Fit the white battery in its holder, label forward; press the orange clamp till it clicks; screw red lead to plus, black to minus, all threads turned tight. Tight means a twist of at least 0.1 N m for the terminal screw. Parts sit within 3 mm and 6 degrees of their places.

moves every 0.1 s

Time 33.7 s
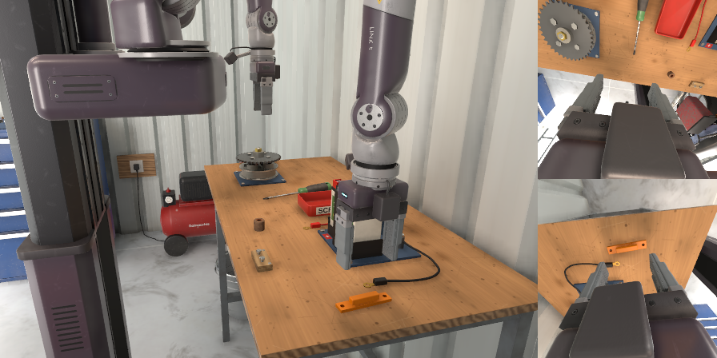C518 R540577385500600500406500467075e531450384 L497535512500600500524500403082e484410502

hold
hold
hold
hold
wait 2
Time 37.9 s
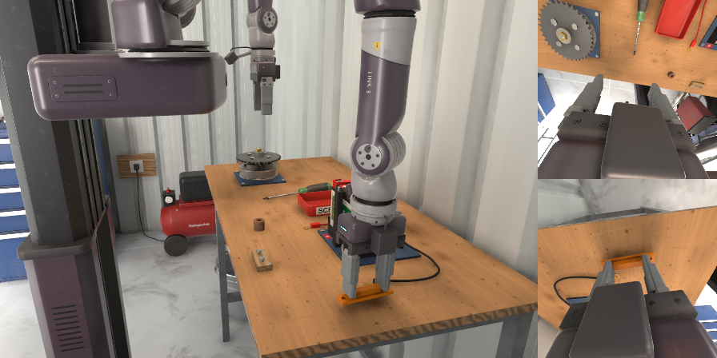C518 R541589385500600501405500469051e531462384 L497535512500600500524500403082e484410502

R500447507e497449507 Le498500500
R501444518500501500500e497447516 Le498501499
R503449531500502501500e494452526 Le498501499
R505461544500502501500
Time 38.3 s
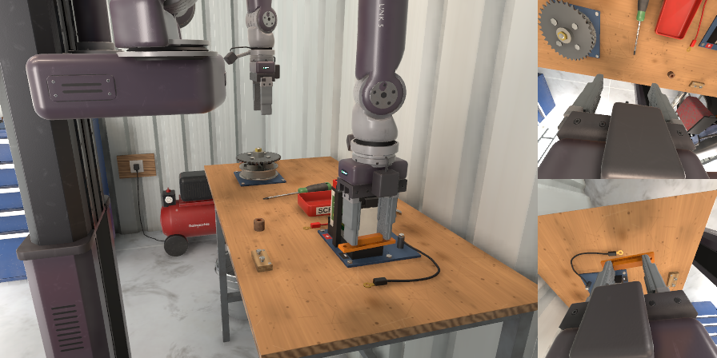C518 R541567392501600501405501470051e529441390 L497535512500600500524500403082e483410502

R508471554500503501500
R508479559500503501500
R508484560501503500500
R507488558501503500500e493498521 Le503499503
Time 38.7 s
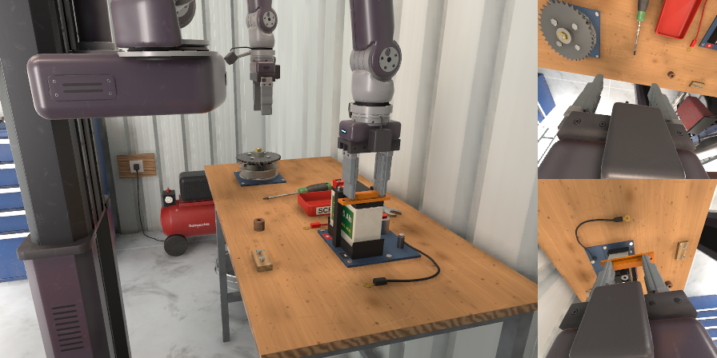C518 R544559412500600499404499473051e524435406 L497535512500600500524500403082e483410502

R506490553501503500500e491502530 Le502499503
R504496542
R503502529501501500500
R502503515501501500500
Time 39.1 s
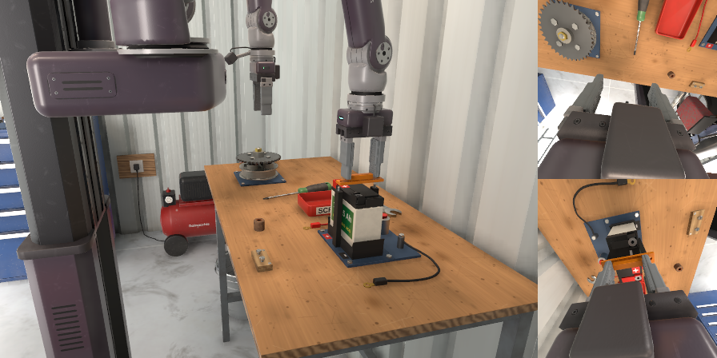C518 R547556433500600500403500476051e521436416 L497535512500600500524500403082e483410502

hold
hold
hold
hold
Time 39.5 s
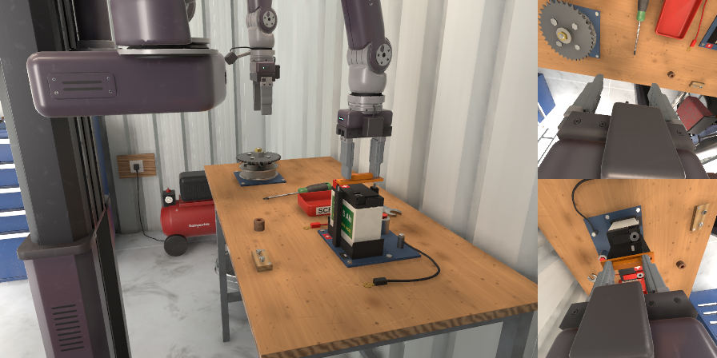C518 R547557434500600501403500477051e521437417 L497535512500600500524500403082e483410502

R499499499
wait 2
R498500501
R498502503501500501500
R497503504
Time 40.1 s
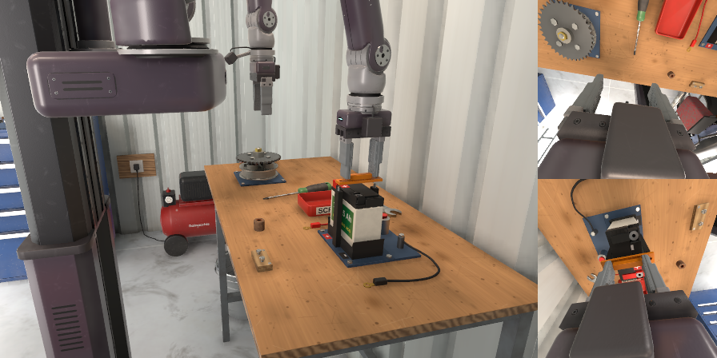C518 R547557435499600501403499477051e521437417 L497535512500600500524500403082e483410502

R497503504502500501500
R498503502
R499503500
R499503499
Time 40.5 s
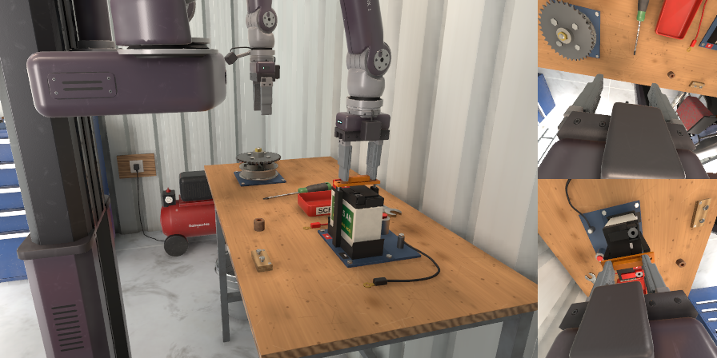C518 R546559436498600502403499477051e522439418 L497535512500600500524500403082e483410502

R499502498
R500502499
R499503499
R499503499
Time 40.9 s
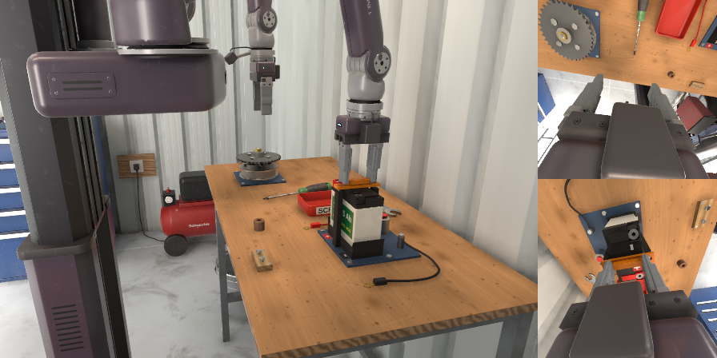C518 R546560436498600502403499477051e522440418 L497535512500600500524500403082e483410502

R499503499
R499502499
hold
hold
R499503499
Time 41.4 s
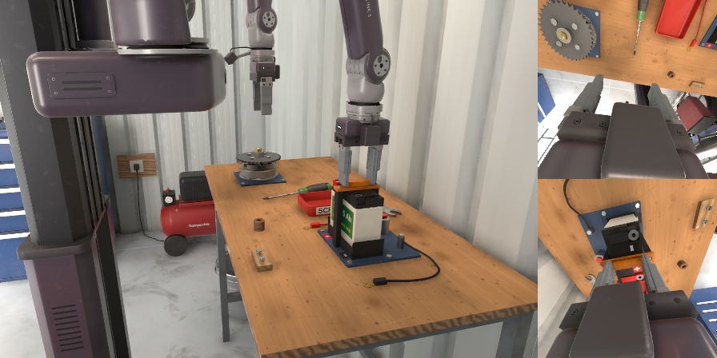C518 R546561436498600502403499477051e523441418 L497535512500600500524500403082e483410502

R499505499
R499508499
R499510499 L500499499
R499512499
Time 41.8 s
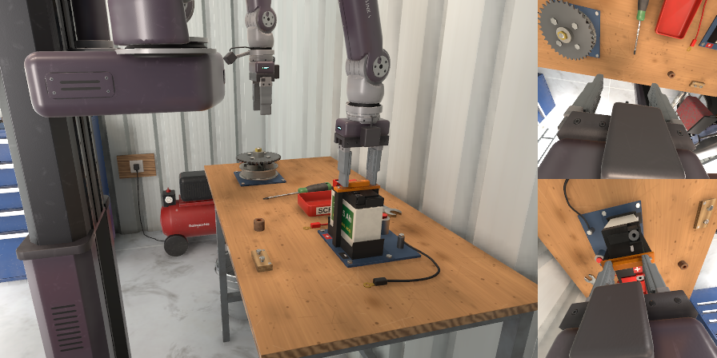C518 R546561436499600503403499477051e523441418 L496535512500600500524500403082e484410502

R499513499
R499512499
hold
hold
R499513499
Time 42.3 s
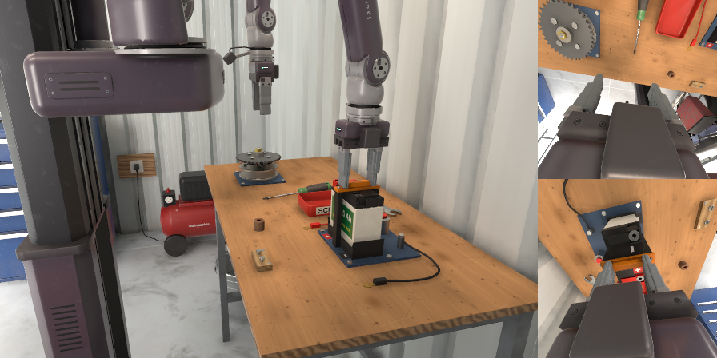C518 R546562436499600503403499477051e523442419 L496535512500600500524500403082e484410502

R499514499
hold
hold
R499513499
R499514499
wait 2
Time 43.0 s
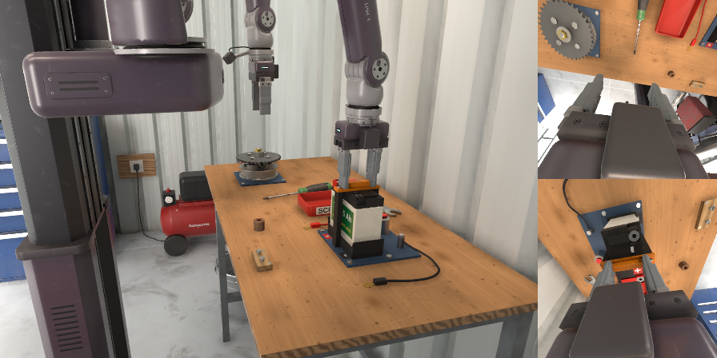C518 R546562436499600503403500477051e523442419 L496535512500600500524500403082e484410502

R499510499
R499506499
R499502499
R499499499
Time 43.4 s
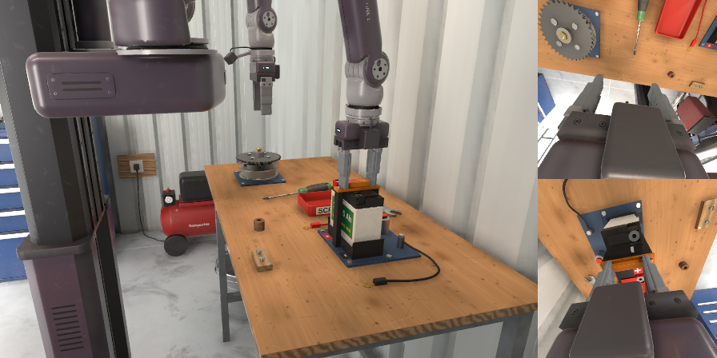C518 R546562436499600503403500477051e523442419 L497535512500600500524500403082e483410502

R499498499
hold
hold
R499498499500500501510 L505511499500499500492
R499497499500500501503 L513524499500499500476
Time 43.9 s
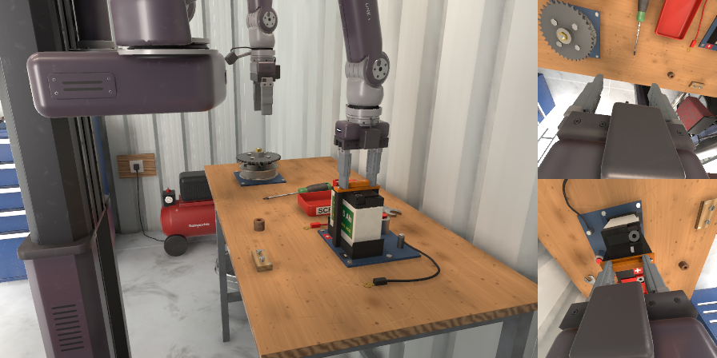C518 R546562436499600503403500477052e523442419 L498536512500600500525500403080e485411503

R499494499 L523539500500498500500
R499490499 L529548500500497499484
R499485499 L532554500500496499500
R498481498 L531553499501496499492
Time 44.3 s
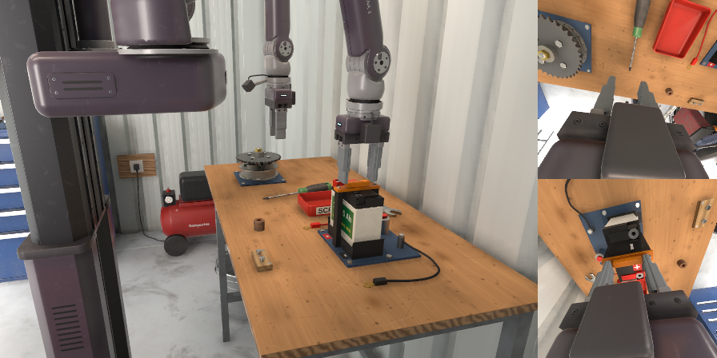C518 R546560436499600503403499477054e522439418 L507552512499600500528500404042e500429507

R496479498500496500500 L525542499501497499500
R490481496500491500494 L518529499501498499500
R479491494500481500500 L509514500
R469502491500472499489 L503504500
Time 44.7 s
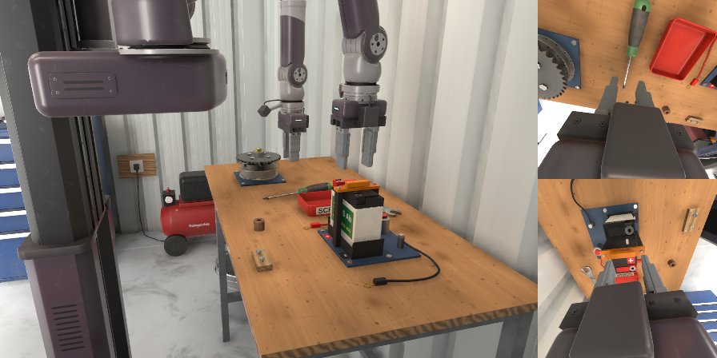C518 R542552435499600502407500463048e518432416 L517569512500600500531500405034e508442507

R464509490500466499500
R463510489500465499494
R463510489500465500500
R463510489500465500495
